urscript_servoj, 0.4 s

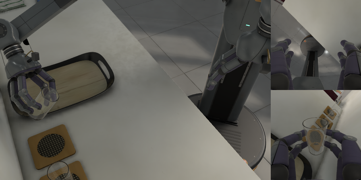R joints 38 92 -63 56 -23 78 129, 549 -671 144, 45 61 -65, 88 -18 44, 52, tips 22 -36 175, 22 35 175, -22 36 175, -22 -37 175. L joints 109 25 -88 100 -72 97 -14, 448 -66 313, 0 0 -100, 0 -100 0, 151, tips 22 88 176, 22 -88 176, -22 -88 176, -22 88 176. Torso joints 559. Camera 992 -209 828, -64 -19 -74, -29 96 0
servoj([0.6573, 1.6019, -1.0983, 0.9854, -0.4070, 1.3667, 2.2450]) # right
rq_move(167) # right
set_thumb([0.022, -0.036, 0.175]) # right
set_index([0.022, 0.035, 0.175]) # right
set_middle([-0.022, 0.036, 0.175]) # right
set_ring([-0.022, -0.037, 0.175]) # right
servoj([1.8964, 0.4297, -1.5304, 1.7373, -1.2479, 1.6914, -0.2365]) # left
rq_move(0) # left
set_thumb([0.022, 0.088, 0.176]) # left
set_index([0.022, -0.088, 0.176]) # left
set_middle([-0.022, -0.088, 0.176]) # left
set_ring([-0.022, 0.088, 0.176]) # left
set_torso([0.559])

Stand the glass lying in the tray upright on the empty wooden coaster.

servoj([0.6195, 1.5282, -1.1233, 0.9573, -0.2017, 1.3264, 2.3955]) # right
rq_move(191) # right
set_thumb([0.022, -0.008, 0.166]) # right
set_index([0.022, -0.005, 0.159]) # right
set_middle([-0.022, -0.006, 0.159]) # right
set_ring([-0.022, 0.004, 0.160]) # right
